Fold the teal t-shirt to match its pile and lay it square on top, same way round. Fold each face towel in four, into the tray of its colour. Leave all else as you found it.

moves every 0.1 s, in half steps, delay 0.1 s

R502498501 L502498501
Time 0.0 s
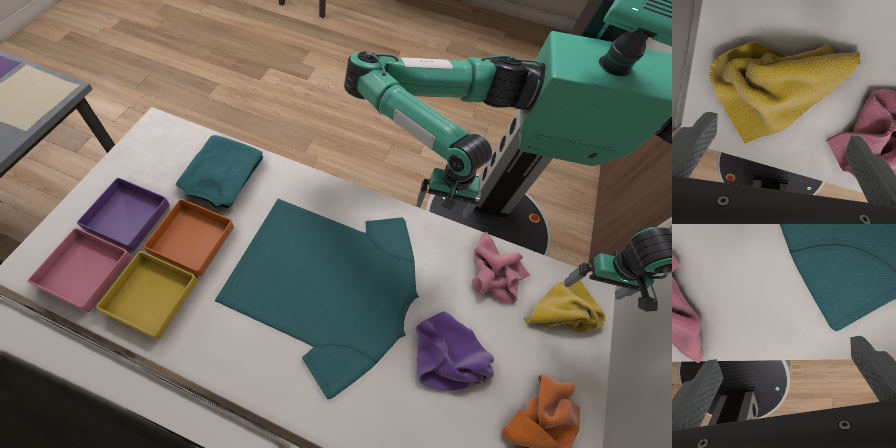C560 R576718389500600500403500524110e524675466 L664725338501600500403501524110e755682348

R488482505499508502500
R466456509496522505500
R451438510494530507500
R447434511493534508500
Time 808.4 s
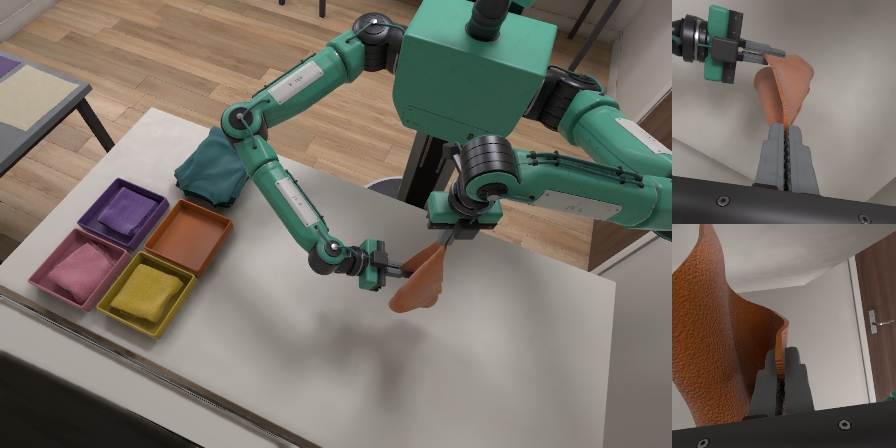C560 R552718347594534496505500600003e449679424 L556663337500600502600500506002e647630338

R481486522501506519500 L518492510510484501500e514498502
R477484520500506521500 L518494510510482501500
R475482522502506521500 L520494510510480501500
R474480526504506522500 L521496513512478502500
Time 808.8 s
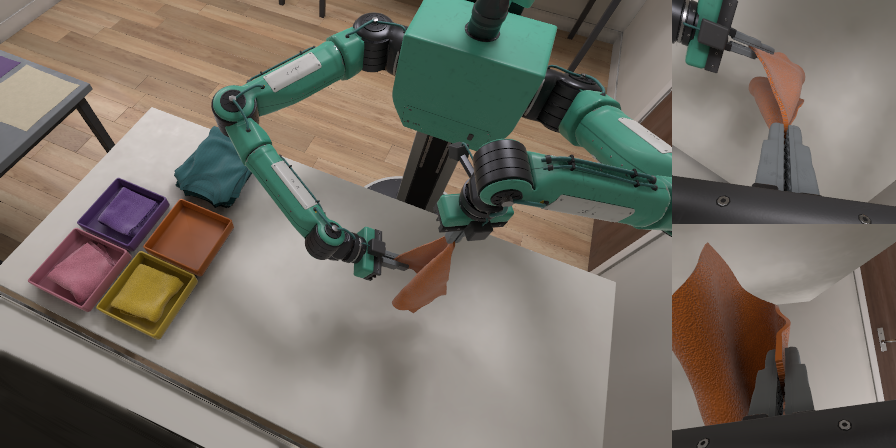C560 R548716350589546492508500600003e445667428 L560662338499600508599500517002e651630339

R471478527503508524500 L521496513512476503500
R469476526503508526500 L521500513513476504500
R471476529502508528500e496414520 L523502515513476504500
R470476531504508528500e500412521 L523504515513474506500
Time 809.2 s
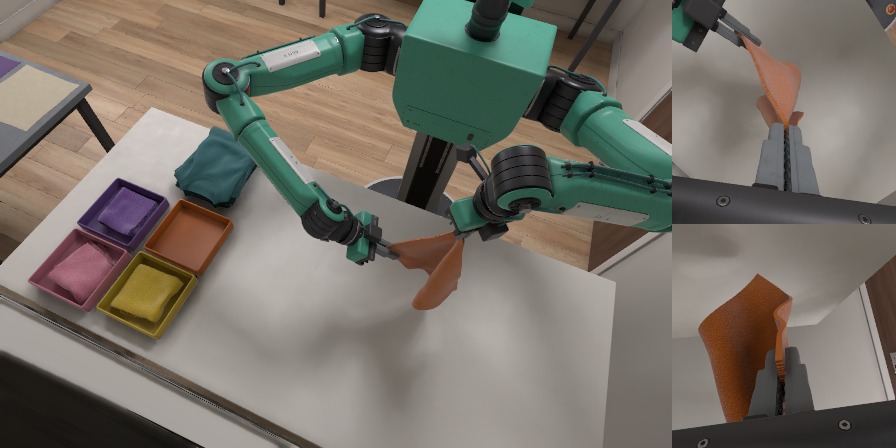C560 R542712356579561489514500599003e443651433 L564662340494598517594500533002e658632338

R468476530504510528500e507416519 L522506517513472506500
R468476530506510529500e511418520 L520512516515472506500
R468474530506510529500e515420519 L518516516513472506500
R470476531506508529500e518424518 L518518516512472508500
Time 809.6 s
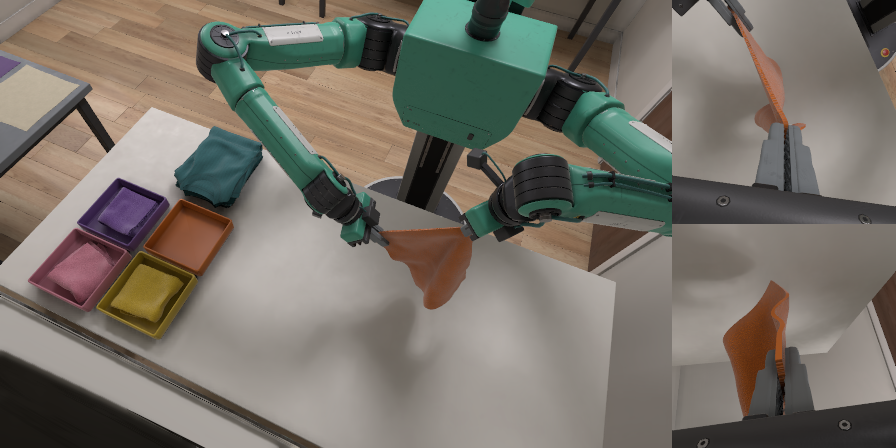C560 R535707362564576486521500598003e444633438 L568664343486596524586500551002e666636339

R472476529509508528500e523426515 L517520520512474510500
R474478530509510528500e525430514 L515524519512474510500
R474478530508510529500 L513528519512474510500
R474480530509508528500 L511528518510474509500
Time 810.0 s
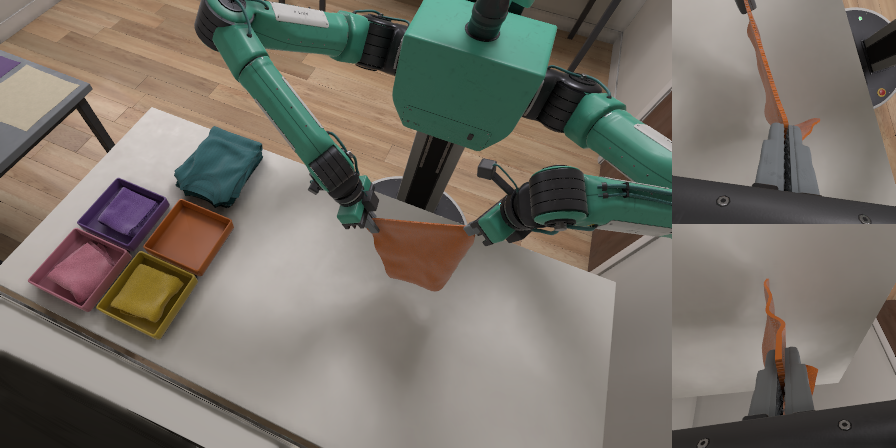C560 R529703368546588487527500596003e449618442 L571669347475593528574500567002e676641341

R477482529509508526500e521458508 L511530518510474509500
R479482527509508526500e515472505 L509532519509474511500
R482482526507508525500 L507532519507476511500
R484484525508508523500 L505532518506478508500
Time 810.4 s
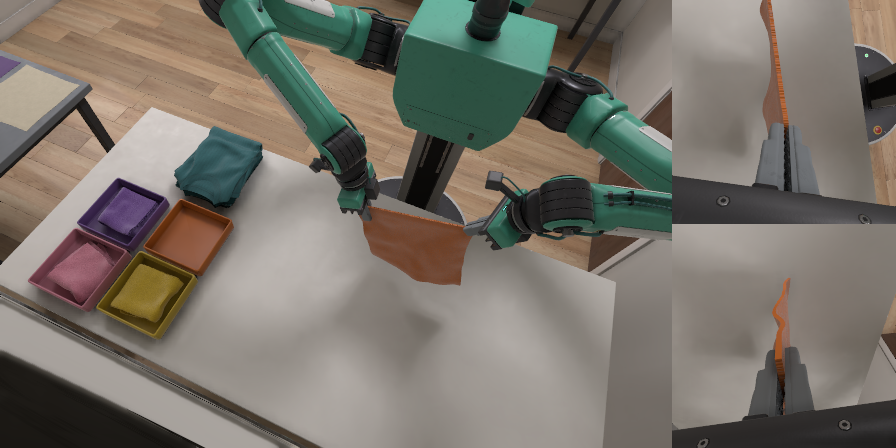C560 R525699373528595490533500594003e453610444 L573676351462588528560500580002e686647343

R485484523508508521500e517478499 L504530516506480508500
R485486521507508519500e509490497 L504528516503482509500e530514513
R488488519508506517500e507492496 L502526515504482507500
R490488518506506514500 L502522513502484507500
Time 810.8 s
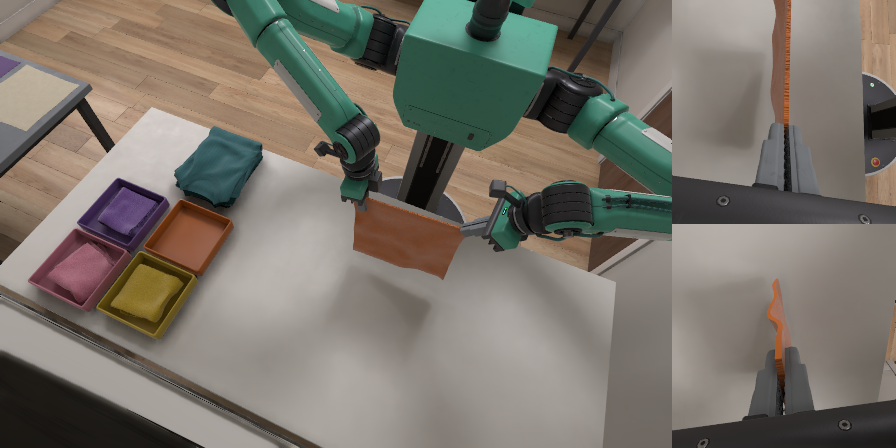C560 R522696377513599494538500592003e456605444 L573683354452584526548500588002e692650346

R492490514507504512500 L503520511503486505500
R495492509504502507500 L502512507
hold
L500500500498500499500
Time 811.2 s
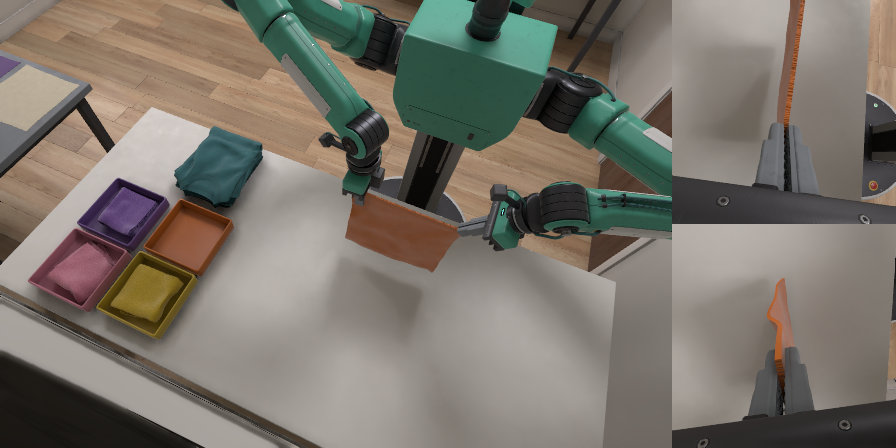C560 R521694380506600498540500592003e459603444 L573687356447582524541499591002e694652347

hold
hold
hold
hold
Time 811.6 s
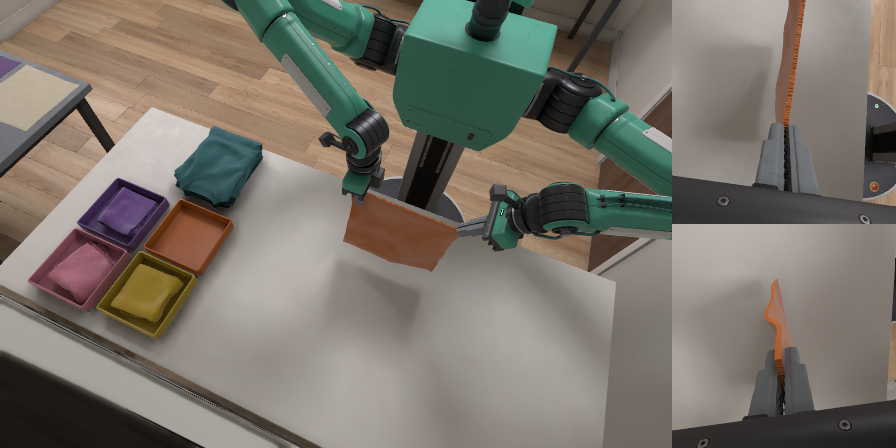C560 R521694380506600498540500592003e459603444 L573687356447582524540500591002e694652347

hold
hold
hold
hold
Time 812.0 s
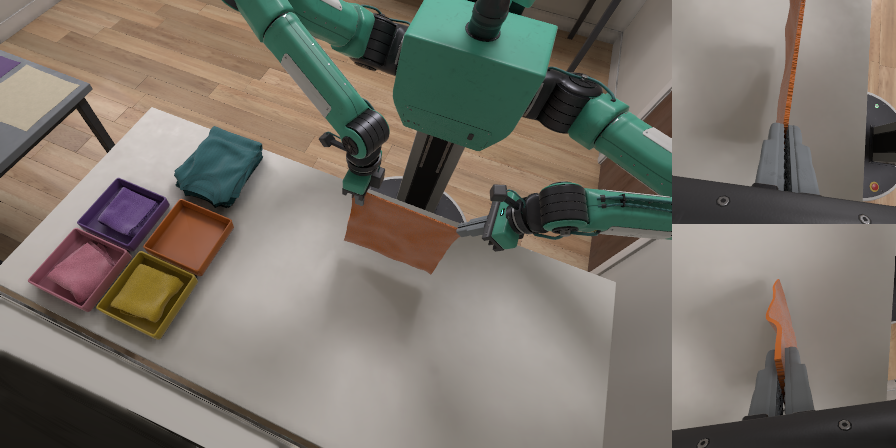C560 R521694380506600498540500592003e459603444 L573687356447582524540500591002e694652347

hold
hold
hold
hold
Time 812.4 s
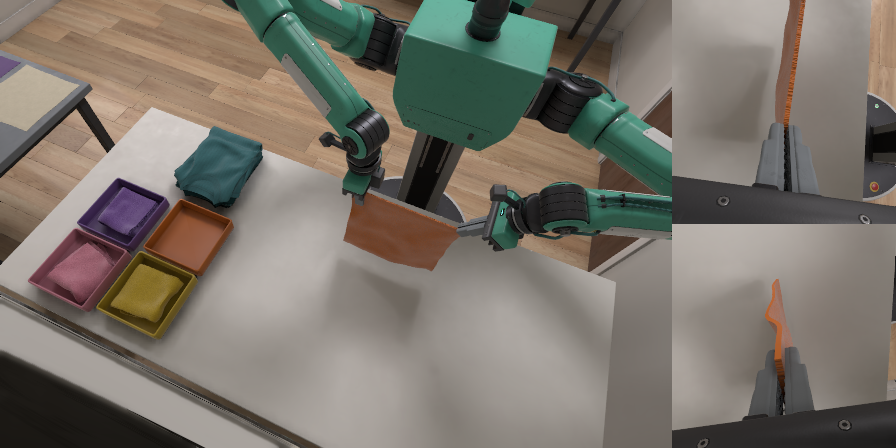C560 R521694380506600498540500592003e459603444 L573687356447582524540500591002e694652347

hold
hold
hold
hold
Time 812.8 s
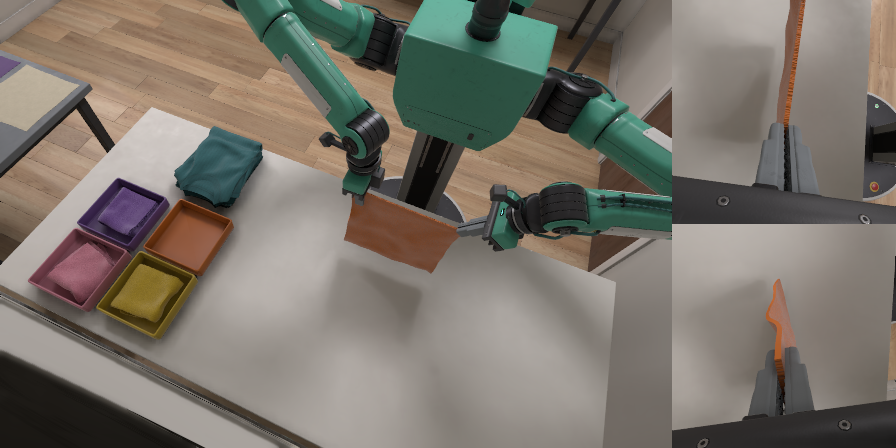C560 R521694380506600498540500592003e459603444 L573687356447582524540500591002e694652347

hold
hold
hold
hold
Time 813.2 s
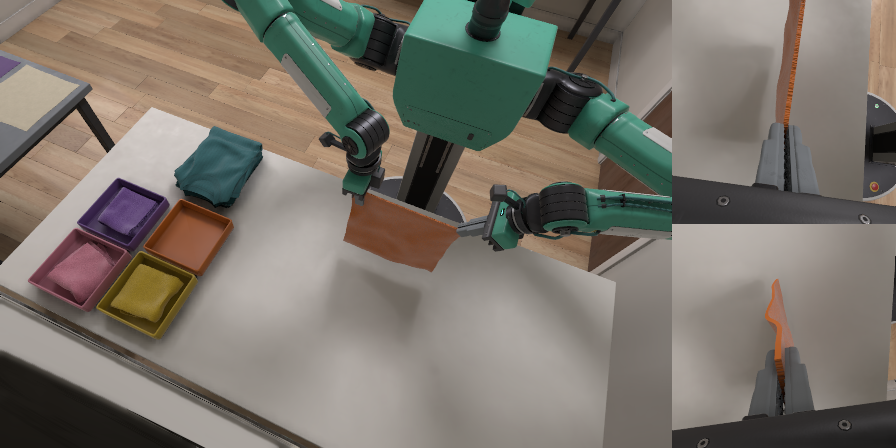C560 R521694380506600498540500592003e459603444 L573687356447582524540500591002e694652347

hold
hold
hold
hold
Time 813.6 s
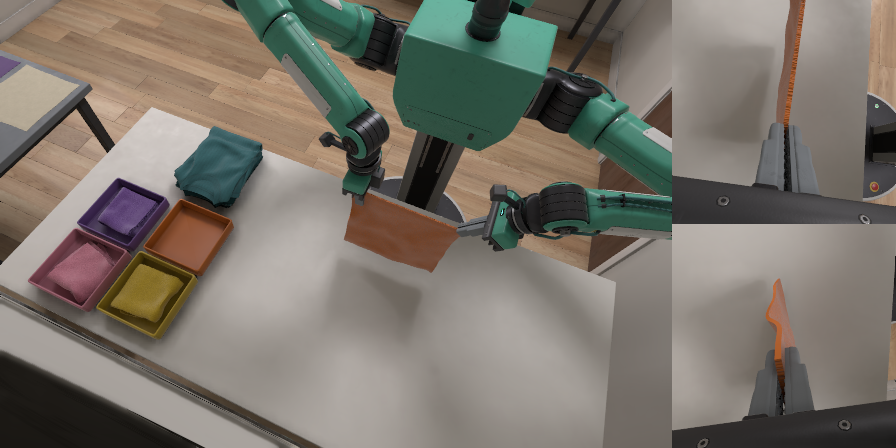C560 R521694380506600498540500592003e459603444 L573687356447582524540500591002e694652347

hold
hold
hold
hold
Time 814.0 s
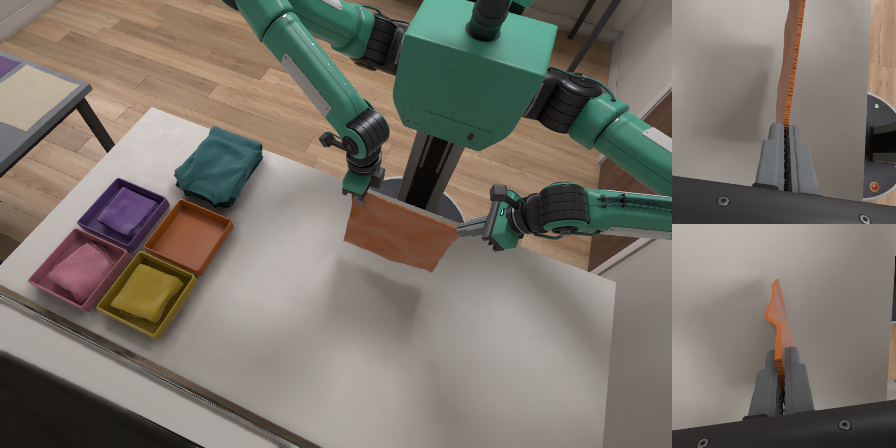C560 R521694380506600498540500592003e459603444 L573687356447582524540500591002e694652347

R499502502 L502500499
R498512499 L501510498
R499524498 L499522496
R497530495 L497530495
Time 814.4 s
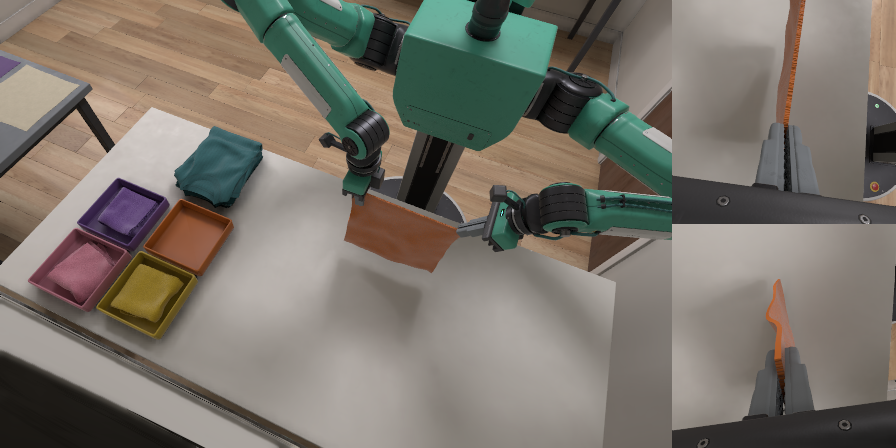C560 R521696379506600498540500592003e459604442 L573688356447582524540500591002e694653347

R498532493 L496530493
R495528490 L495526488501500498500
R494522486502500499500 L492522483502500499500
R492520483505500497500e490530476 L491520481503500497500
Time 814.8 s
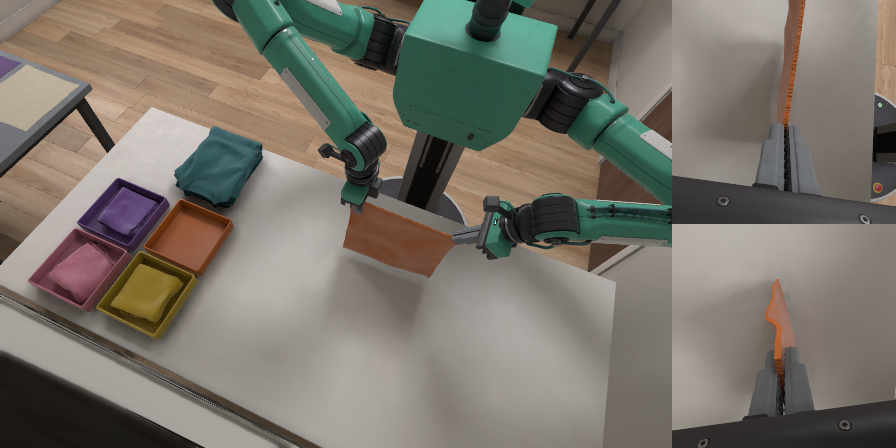C560 R520702377506600498540499592003e459607438 L572695353447582524540499591002e693656346

R491520483505500497500e482544476 L492520479503500497500
R489520482503500497500 L492518479503500497500
R491522483503500497500 L492520479503500497500
R488528476505500497500 L489526474503500497500e481508488
